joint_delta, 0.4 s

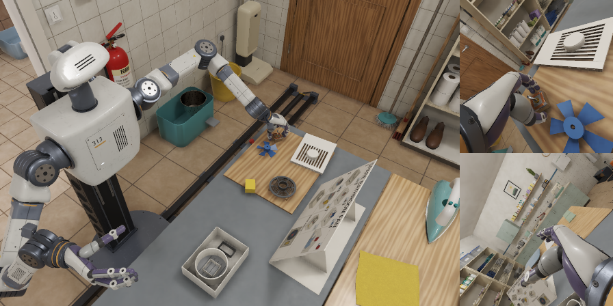R joints 16 45 16 133 -126 47 -76, 520 -271 417, 53 84 13, 84 -54 2, 96, tips 15 -12 123, 21 106 124, 4 106 125, -13 107 122, -28 104 102. L joints 52 92 -75 101 43 -58 89, 446 625 31, 3 4 -100, -54 -84 -5, 54, tips 15 -12 125, 24 -81 126, 7 -81 126, -10 -40 66, -22 -39 59. Torso joints 665. Base. Camera 922 -442 1156, -39 56 -74, 81 58 2

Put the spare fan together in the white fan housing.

L500500500500500500500485t500491500i500509500m500509500r500500500l500500500
